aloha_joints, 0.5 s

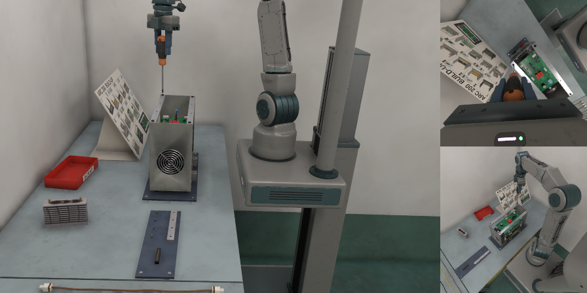R joints 62 8 41 92 -6 82 107, 449 -186 412, 0 -1 -100, -80 60 0, 33. Torso joints 505. Base. Camera 320 1250 639, -6 -92 -38, -100 4 6
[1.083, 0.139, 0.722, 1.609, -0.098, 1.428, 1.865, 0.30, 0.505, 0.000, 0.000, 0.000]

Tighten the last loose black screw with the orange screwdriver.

[1.189, 0.151, 0.849, 1.603, -0.115, 1.443, 1.156, 0.21, 0.504, 0.000, 0.000, 0.000]
